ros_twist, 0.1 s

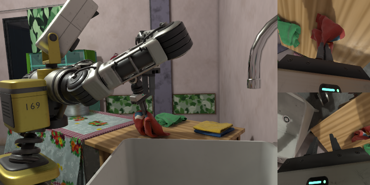R 333 -216 292, 0 -1 -100, 28 96 -1, 39. L 547 26 144, 33 2 -94, -94 -5 -33, 4. Base. Camera -309 -838 400, 68 72 -12, 72 -69 -5

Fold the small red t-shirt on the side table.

right_twist: {linear: {x: 0.000, y: 0.000, z: 0.000}, angular: {x: 0.00, y: 0.00, z: 0.00}}
right_gripper: {position: 0.039}
left_twist: {linear: {x: -0.056, y: -0.002, z: -0.050}, angular: {x: -0.01, y: -0.10, z: -0.02}}
left_gripper: {position: 0.001}
cmd_vel: {linear: {x: 0.000, y: 0.000}, angular: {z: 0.00}}
